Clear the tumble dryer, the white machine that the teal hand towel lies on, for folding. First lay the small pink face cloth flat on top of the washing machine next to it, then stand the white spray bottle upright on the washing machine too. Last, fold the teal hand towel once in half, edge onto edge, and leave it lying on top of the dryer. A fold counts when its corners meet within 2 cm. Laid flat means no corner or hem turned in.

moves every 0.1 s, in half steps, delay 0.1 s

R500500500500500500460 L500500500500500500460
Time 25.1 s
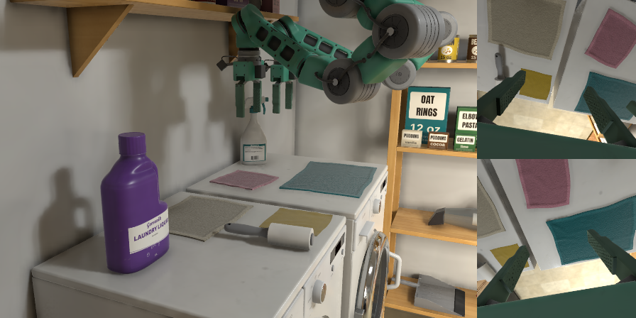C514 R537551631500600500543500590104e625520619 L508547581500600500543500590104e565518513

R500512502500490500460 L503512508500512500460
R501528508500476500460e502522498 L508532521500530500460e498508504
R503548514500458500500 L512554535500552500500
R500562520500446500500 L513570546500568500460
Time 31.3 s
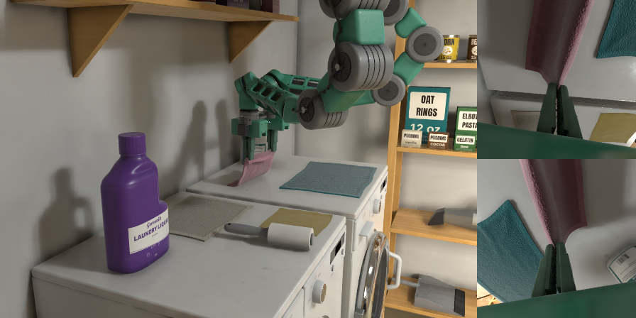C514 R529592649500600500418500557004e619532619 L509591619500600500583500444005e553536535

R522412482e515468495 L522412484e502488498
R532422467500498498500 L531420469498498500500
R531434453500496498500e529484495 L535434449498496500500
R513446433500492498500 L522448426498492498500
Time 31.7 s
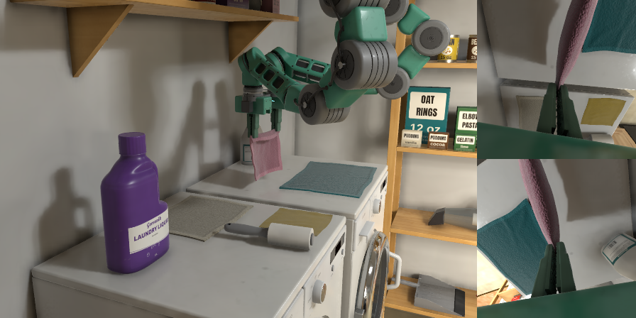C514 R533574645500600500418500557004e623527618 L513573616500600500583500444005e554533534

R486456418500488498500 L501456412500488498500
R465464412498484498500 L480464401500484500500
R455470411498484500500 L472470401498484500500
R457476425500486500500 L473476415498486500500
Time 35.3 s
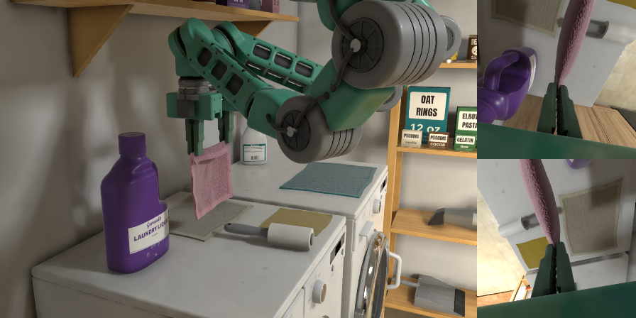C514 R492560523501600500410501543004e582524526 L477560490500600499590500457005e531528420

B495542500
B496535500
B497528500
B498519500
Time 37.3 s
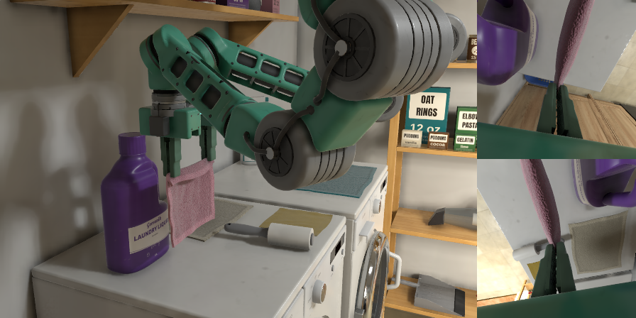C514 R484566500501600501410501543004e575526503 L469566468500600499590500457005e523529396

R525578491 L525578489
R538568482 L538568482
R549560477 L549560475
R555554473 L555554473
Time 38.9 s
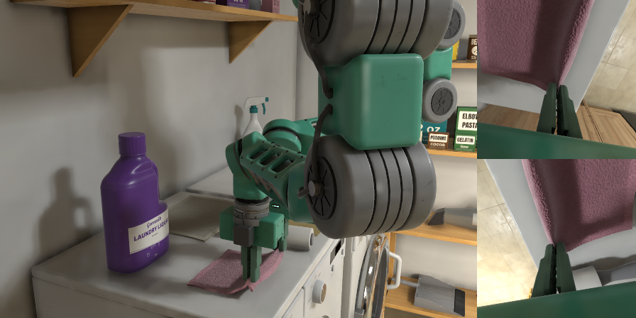C514 R524611482500600500410500544004e609529517 L508611449500600500590500457005e533531360

R492530503 L494530503
R492522503 L494522503
R496512504 L496512502
R498504502
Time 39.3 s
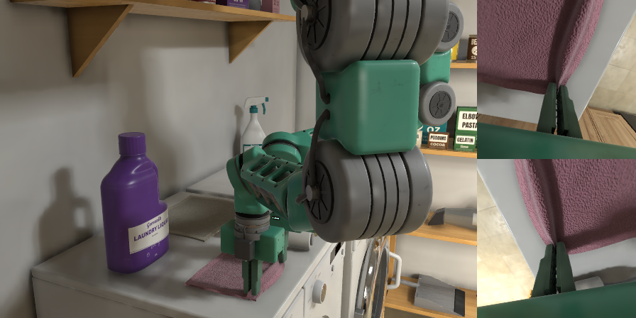C514 R523617482500600500410500544004e608531516 L507617449500600500590500457005e533532360

hold
hold
R500500500
R500500500500500500526 L500500500500500500525
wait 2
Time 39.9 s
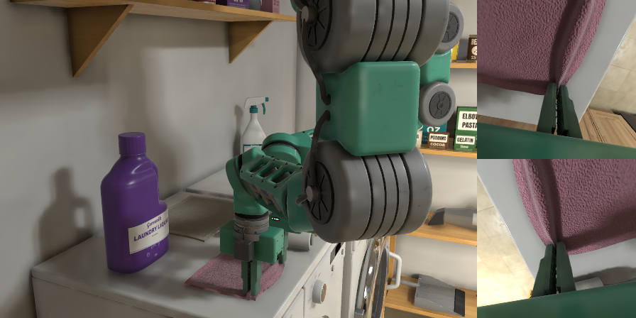C514 R523617482500600500410500544004e608531516 L507617450500600500590500457005e533532361

hold
hold
hold
hold
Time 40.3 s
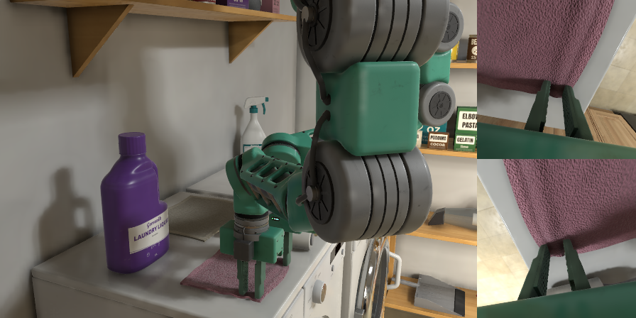C514 R523617482500600500410500544028e608531516 L507617450500600500590500457026e533532361

hold
R502488500 L500488498
R502462500e510502505 L500462498
R500430500502500502500 L500432500
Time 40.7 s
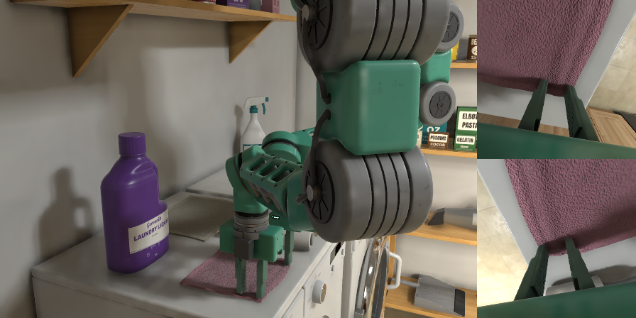C514 R523615482500600500410500544030e608530516 L507616449500600500590500457030e533532361

R500406500 L500406502
R500404500500500500500 L500402502
R500416500 L500414500
R500442500e500490498 L500442500e500548502
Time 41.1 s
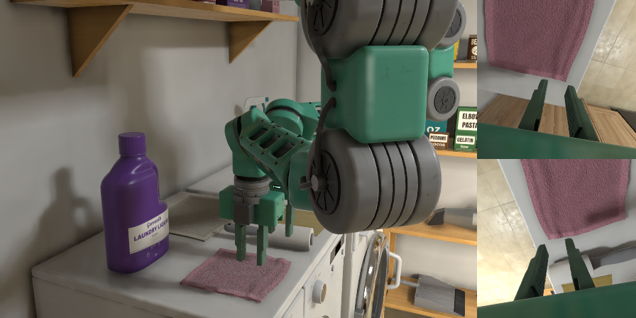C514 R523598482499600500410499544030e611528518 L507598449500600501590500457030e534529358

R500472500 L500474500
hold
hold
hold
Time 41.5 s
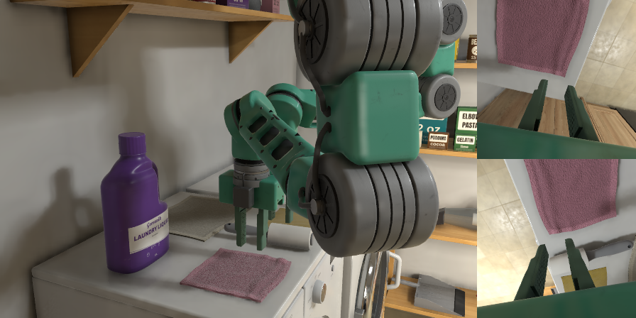C514 R523592482499600500410499544030e611527518 L507592450500600501590500457030e534535358

L500500500
R500500500
hold
L500500502
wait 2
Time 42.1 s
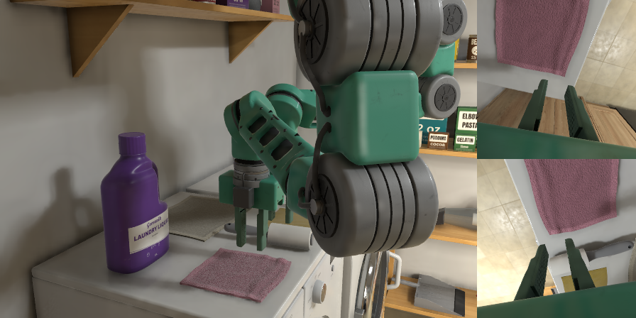C514 R523592482499600500410500544030e611527518 L507592449500600500590500457030e534535359

hold
B500499500
B500495500
B501489500
B502480500
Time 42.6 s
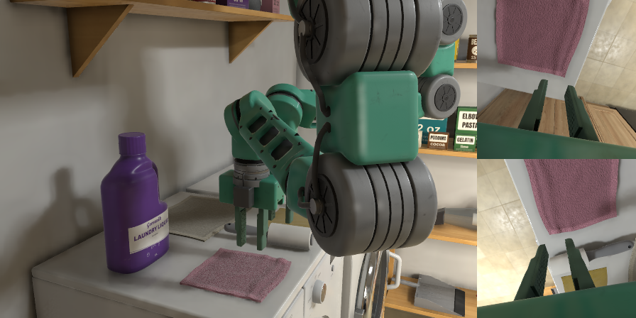C514 R523592483499600500410499544030e611527519 L507592450500600500590500457030e534535360

B502472500
B503464500
B503457500
B504451500
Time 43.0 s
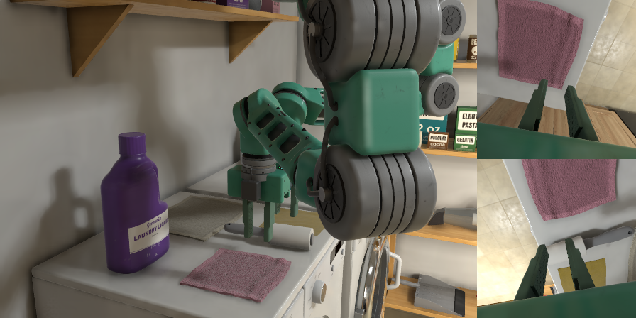C514 R527592493499600500410500544030e615527529 L512592461500600500590500457030e538535370

B504445500
B505441501
B505438501
B505434500
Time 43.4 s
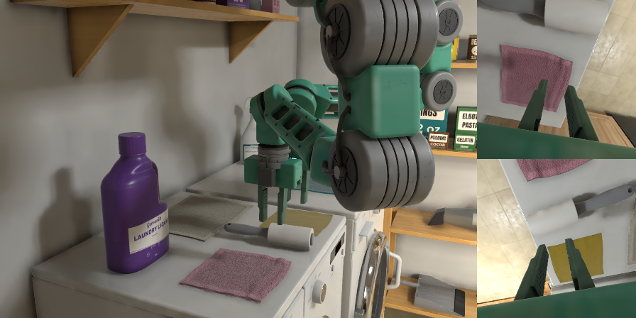C514 R536592515499600500410500544030e624527551 L520592483500600500590500457030e547535392

B505431500
B505430500
B506430500
B506431500
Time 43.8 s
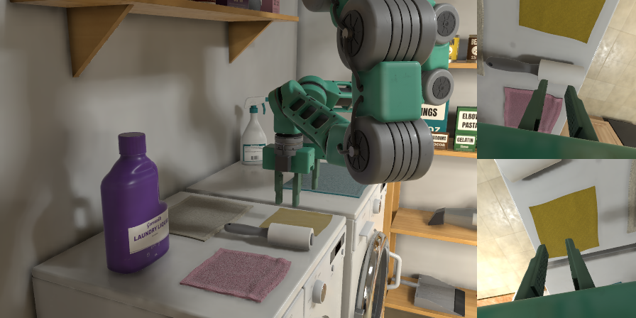C514 R547592543499600500410499544030e634527579 L531592511500600500590500457030e557535420

B505433500
B505437500
B505441501
B504445501
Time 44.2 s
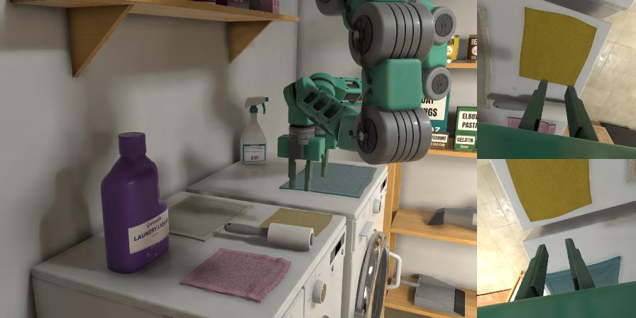C514 R557592571500600500410500544030e645527607 L542592539500600500590500457030e568535448

B503450500
B503456500
B503464500
B503474500
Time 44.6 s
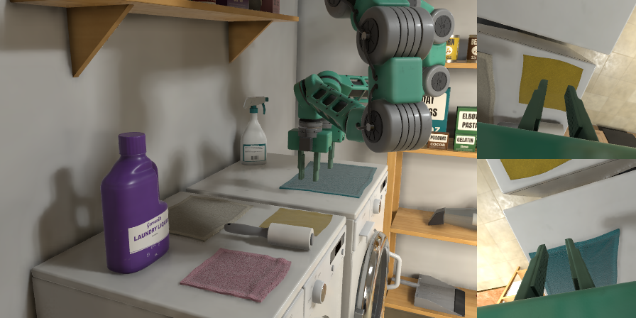C514 R566592592500600500410500543030e653527628 L550592560500600500590500457030e576535469

hold
hold
hold
hold
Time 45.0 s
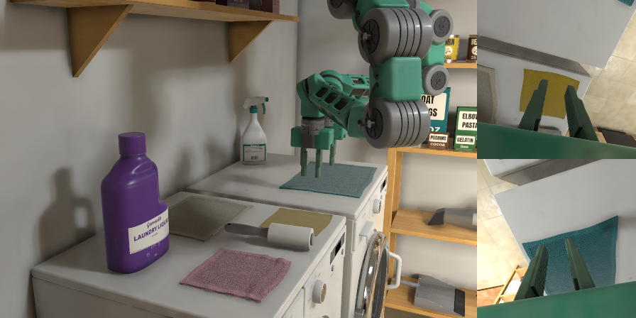C514 R567592598499600500410499543030e655527634 L552592566500600500590500457030e578535475

hold
hold
R494494523498506500540
R487486549496514502540e524514460 Le500498500
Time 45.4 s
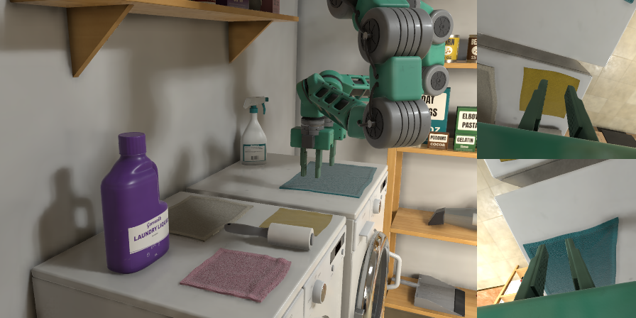C514 R567592598499600500410499543030e655527634 L552592566500600500590500457030e578535475

R480480574492522503540
R477476588491526505540
R474472600491528505537
R473472604493528507500
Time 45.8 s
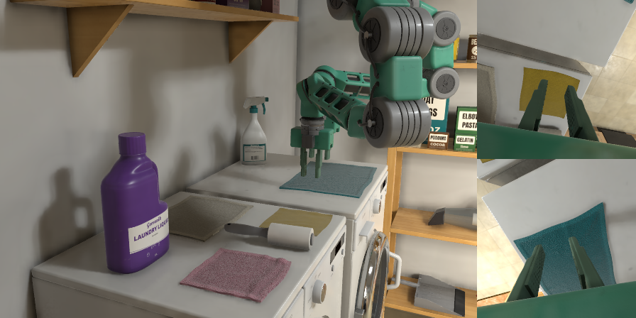C514 R564589611497600495416501555046e660528622 L552592566500600500590500457030e578535475

R471474604493528507500
R471472604495528508500
R471472604495528508500
R471472604495528508500
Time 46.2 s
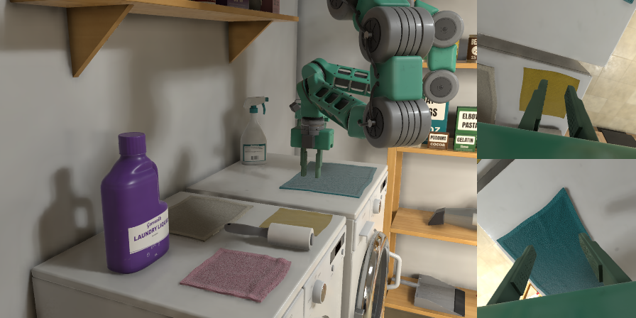C514 R558583632491599490429500570074e653530606 L552592566500600500590500457030e578535475

R471472604495528508500
R471472604495528508500
R471472606495528510500
R471472604495528510500
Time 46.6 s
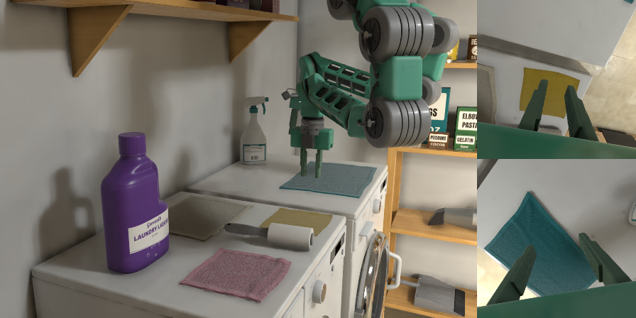C514 R553578653483598488444500583074e637534604 L552592566500600500590500457030e578535475

R471472604497528510500
R473472606497528510500
R471472606497528510500
R471472606497530510500
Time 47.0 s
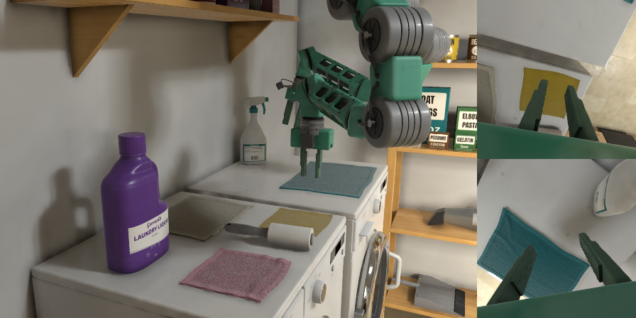C514 R547572674474596489461500592074e623537613 L552592566500600500590500457030e578535475

R471472604497530510500
R474472602499528510500
R477476588501524508500
R483482571501518506500
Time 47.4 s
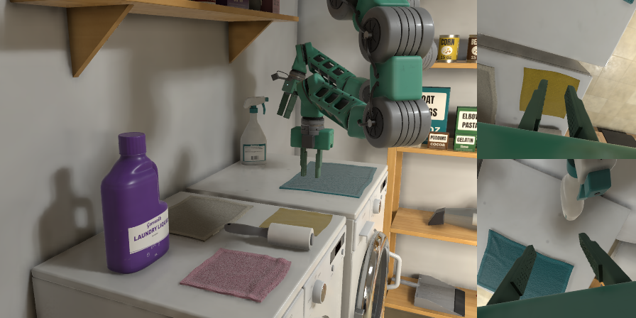C514 R541566695466594492481501598074e613537626 L552592566500600500590500457030e578535475

R490490539500510504500
Re490538519
hold
hold
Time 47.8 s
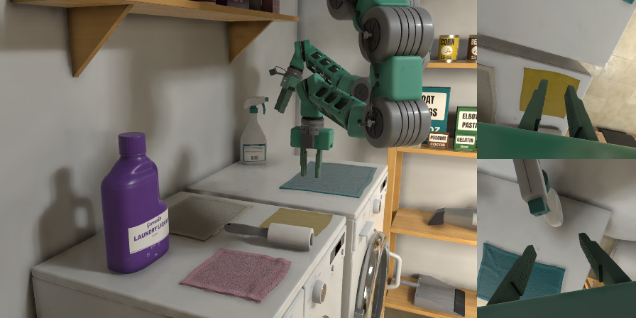C514 R539563705463593495489501599074e610536632 L552592566500600500590500457030e578535475

hold
Re495540510
Re495540510
R498500498
Re495540510
Re495540510
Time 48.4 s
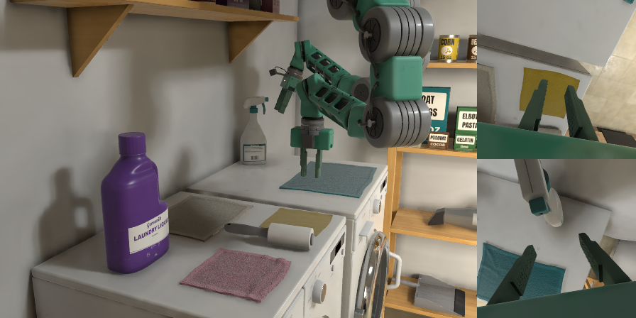C514 R539564705463593496489500599074e610536632 L552592566500600500590500457030e578535475

Re495538510
Re495538510
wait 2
R482502498
R462504496
R441504492
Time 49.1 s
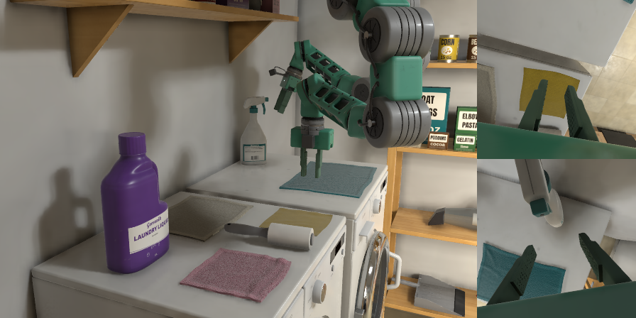C514 R538564704463593496489500599074e609536632 L552592566500600500590500457030e578535475

R427504490
R421506490
R423506490
R433504491
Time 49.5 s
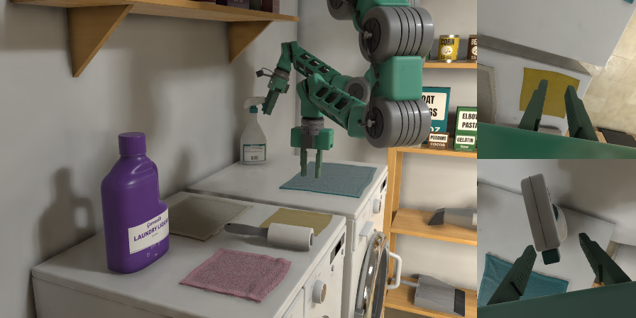C514 R524565703463593495489500599074e604536636 L552592566500600500590500457030e578535475

R448502493
R470502497
hold
hold
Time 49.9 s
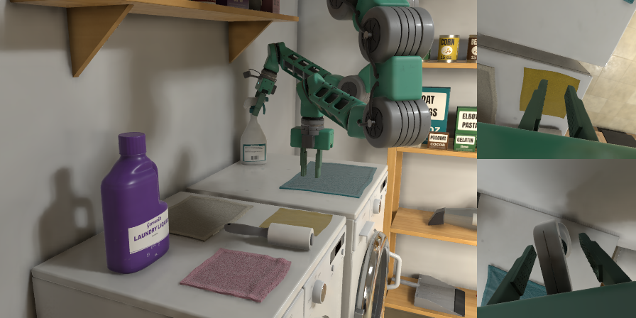C514 R513566701463593496489500599074e599535639 L552592566500600500590500457030e578535475

hold
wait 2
R502500502
hold
hold
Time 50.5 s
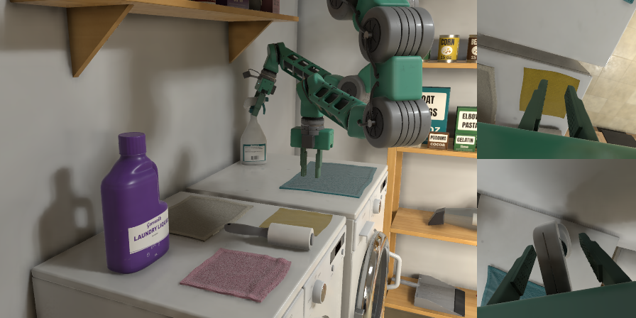C514 R513566701463593496489500599074e599535639 L552592566500600500590500457030e578535475

hold
R500500500500500500460
R500500500500500500460
R500500500500500500460
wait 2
R500500500500500500460
R500500500500500500460
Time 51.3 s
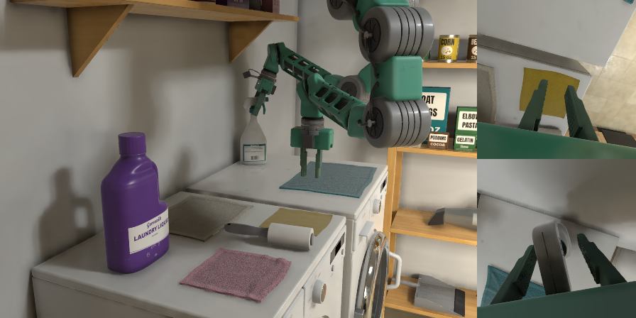C514 R513566701463593496489500599064e599535639 L552592566500600500590500457030e578535475

R500500500500500500460
R500500500500500500460
R500500500500500500462
hold
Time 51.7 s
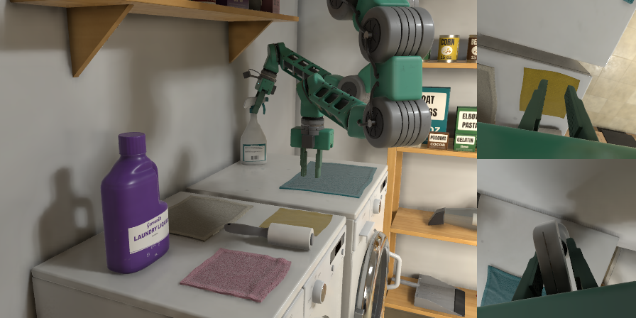C514 R513566701463593496489500599033e599535639 L552592566500600500590500457030e578535475

hold
hold
hold
R500486500
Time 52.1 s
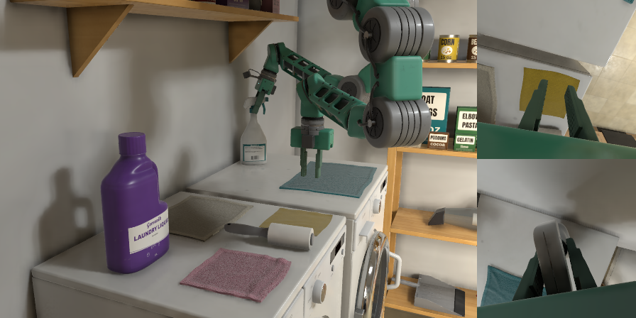C514 R513566701463593496489500599032e599535639 L552592566500600500590500457030e578535475

R500474500
R498460502
R495458506
R500468504
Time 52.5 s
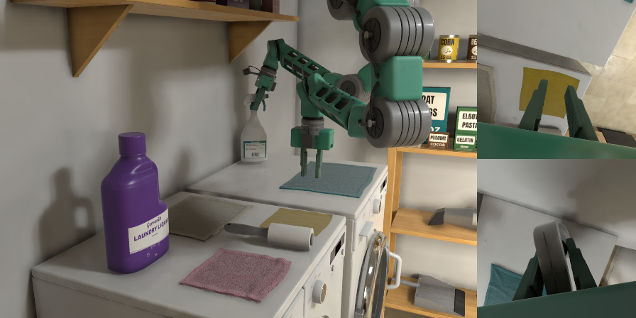C514 R513562701463593495489501599032e598534640 L552592566500600500590500457030e578535475

hold
hold
hold
hold
hold
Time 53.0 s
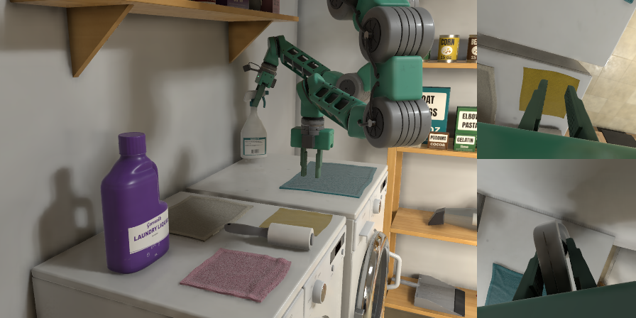C514 R513559701463593496489500599032e598533640 L552592566500600500590500457030e578535475

hold
R498494502
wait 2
R500494500
hold
R504494498
R521494488
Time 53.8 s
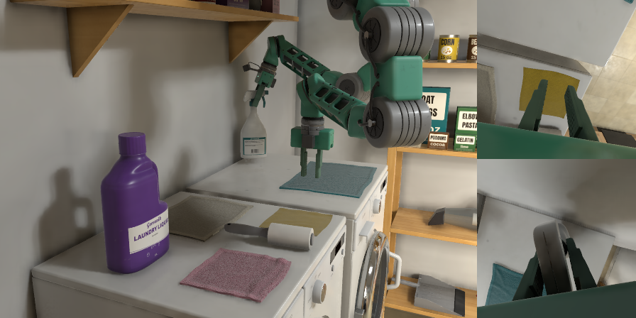C514 R513559701463593496489500599032e598533640 L552592566500600500590500457030e578535475

R545494472502500500500
R567494455502498500500
R579494440500496502500
R576494425498492502500
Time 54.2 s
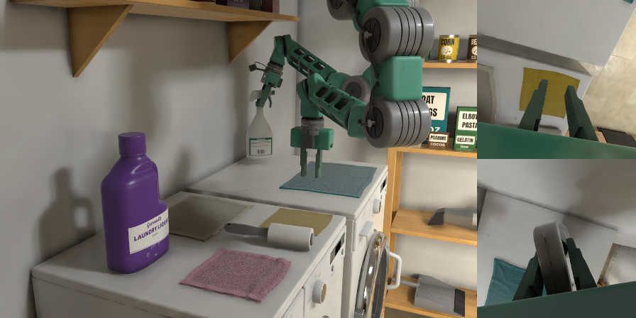C514 R521559696463593497489499599032e604536634 L552592566500600500590500457030e578535475

R563494414500488502500
R540494402500482500500
R519494393500478500500
R499496389498476502500
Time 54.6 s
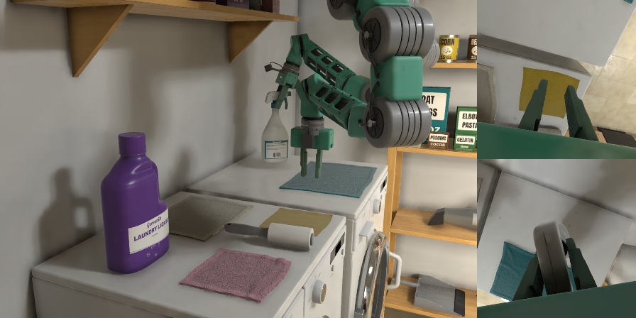C514 R534558680463593494481499598032e616538621 L552592566500600500590500457030e578535475

R485496388498476502500e541496470
R479496387498476500500e536496482
R477496389500474500500e531496491
R479498389500474502500e526498497
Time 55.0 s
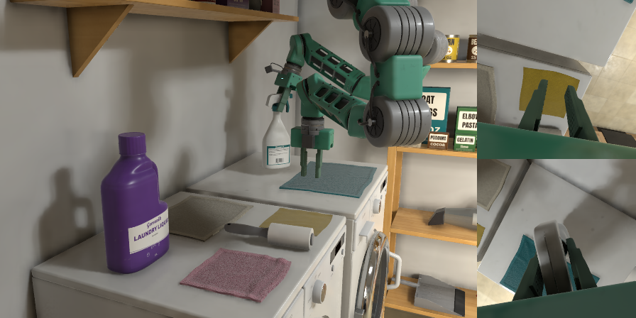C514 R532558657465593488466499594032e625537614 L552592566500600500590500457030e578534475

R479496389498474500500
R479496389498476500500
R477496389498476500500
R479496389498474502500
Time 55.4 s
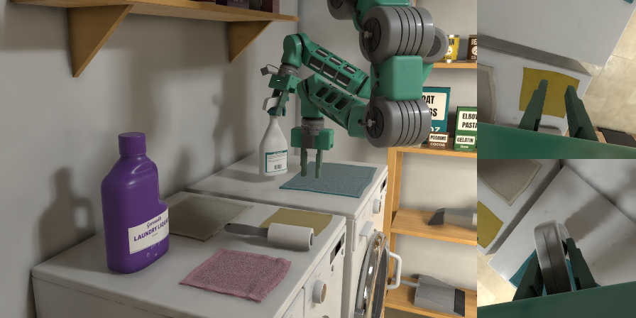C514 R528559635468593482450499586032e629537615 L552592566500600500590500457030e578535475

R479496389498474500500
R479494389500474500500
R479496391500476500500
R479496391500476500500
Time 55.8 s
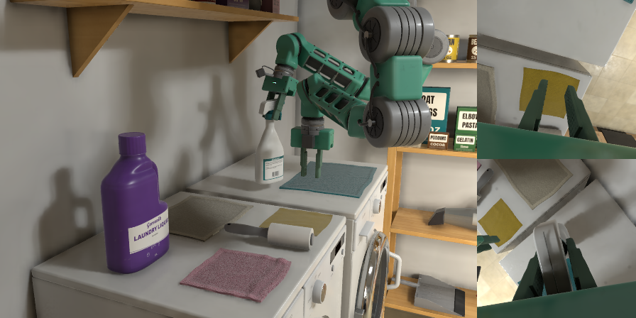C514 R524559612471593477435499576032e628538618 L552592566500600500590500457030e578535475

R479496391498476500500
R479496391498474500500
R479496391500474502500
R479496389500474502500e449496489
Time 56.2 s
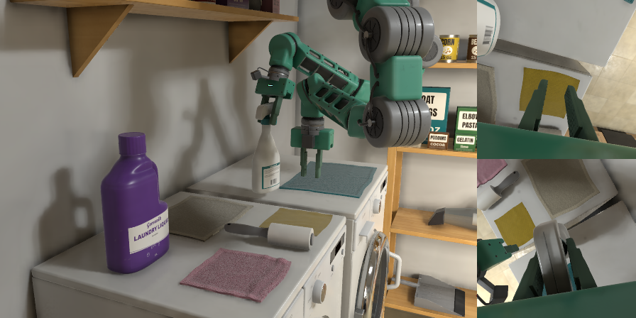C514 R520559590476593472423500564032e620539619 L552592566500600500590500457030e578535475

R479494389500476500500e444492482
R481498395498476500500e444492478
R480506405500478500500e450496477
R487522434500486500500e468500483
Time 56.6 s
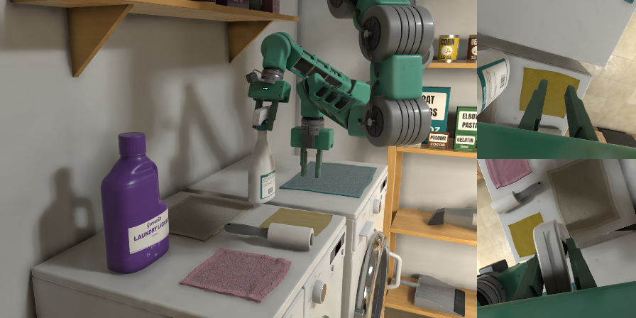C514 R516559568481593468413499550032e610539616 L552592566500600500590500457030e578534475

R492532463500492500500e487504493
R497532490e502504500
R498522500
R498510502
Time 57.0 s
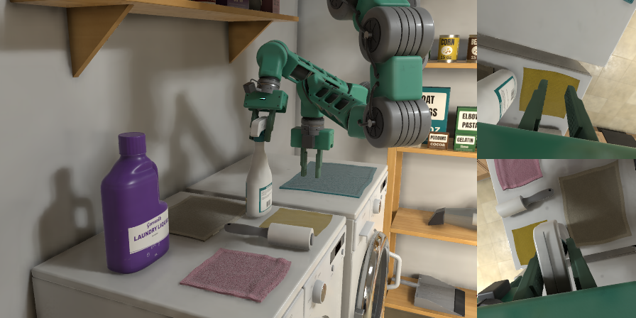C514 R514565559483593466410499543032e607539614 L552592566500600500590500457030e578535475

hold
hold
hold
R500496500500500500500
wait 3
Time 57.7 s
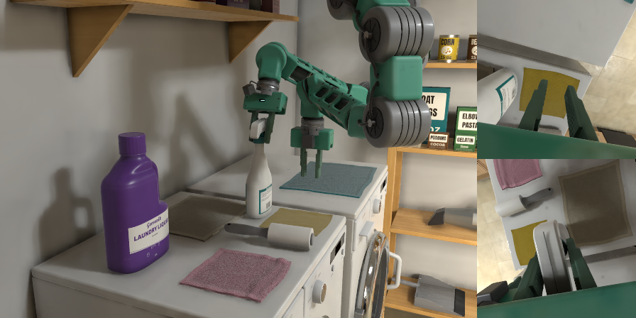C514 R514566559483593466410500543032e607539614 L552592566500600500590500457030e578535475

hold
hold
hold
hold
R500500500500500500537
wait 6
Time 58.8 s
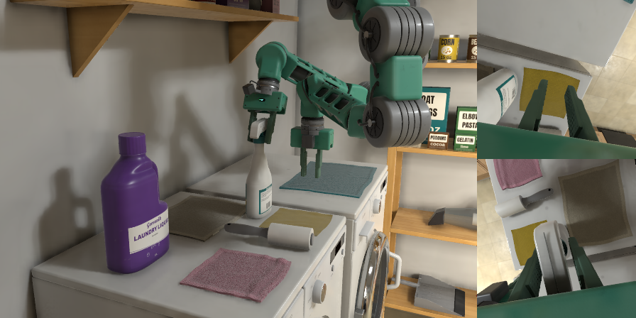C514 R514566559483593466410500543044e606539614 L552592566500600500590500457030e578535475

hold
hold
hold
R503500506
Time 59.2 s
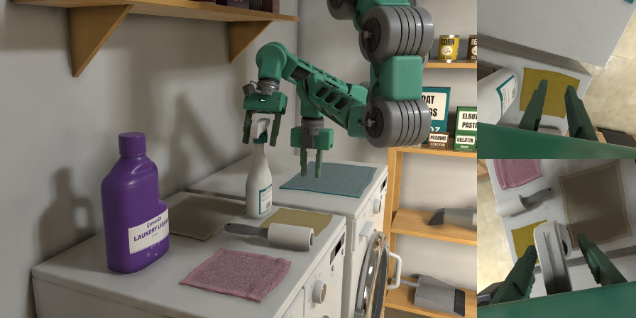C514 R514566559483593466410500543069e607539614 L552592566500600500590500457030e578535475

R513502527
R525502553
R538496578
R545490595
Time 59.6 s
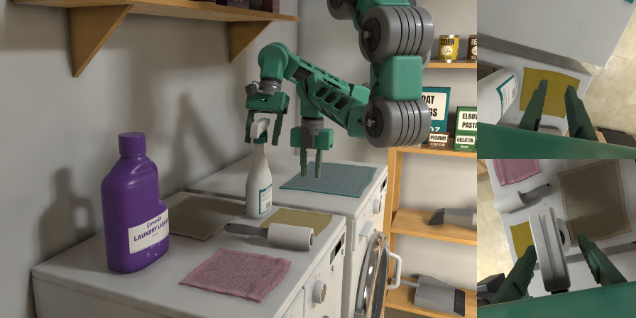C514 R516566564483593466410500543069e610540616 L552592566500600500590500457030e578535475

R550492604 Le500508502
R550500606502500498500 L499500506
R550514606506500497500e564488503 L496502522
R545524607509500495500e559482496 L492504539e486520541
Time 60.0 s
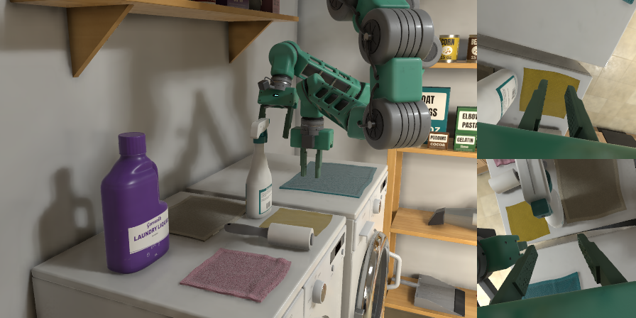C514 R526565584483593466410500543069e624540620 L552592566500600500590500457030e578536475

R545534607511498495500 L489508549e483526549
R545536607511498495500 L489508549
R546532605511498495500 L489506549500498500500
R545534607511500495500e527498475 L489506549
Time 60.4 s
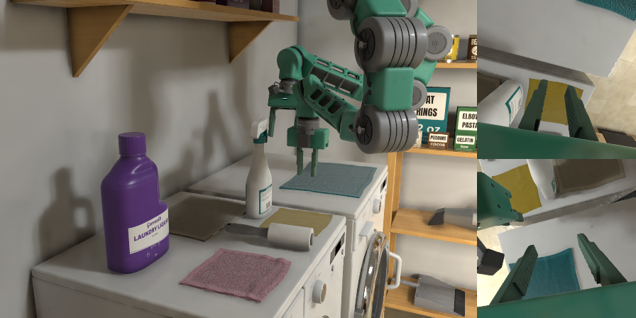C514 R535571605486595471410500543069e635536618 L550594575500600500590500457030e575540484

R545534607511500495500e519500470 L491506551
R545534607511500495500e511498469 L491506549
R545534607511500495500e501502470 L489506549e491502527
R545534607511498495500e493506473 L489508549e487502547
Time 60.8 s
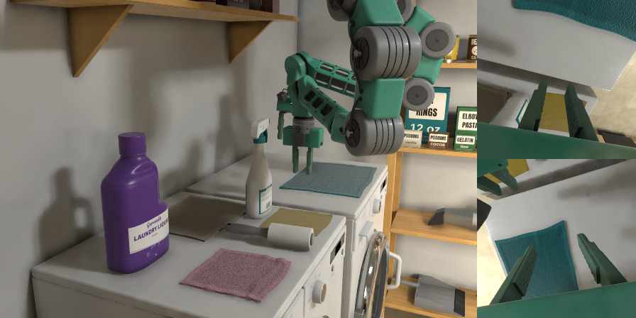C514 R544577627489597477409500542069e639536612 L548595585500600500591500458030e572544494

R545534607513498495500e484506476 L489506549e487506549
R547534609513500495500 L491506551500498500500e487508551
R545532609511500495500 L491506549e487506547
R545532609511500495500 L489506549e487504547
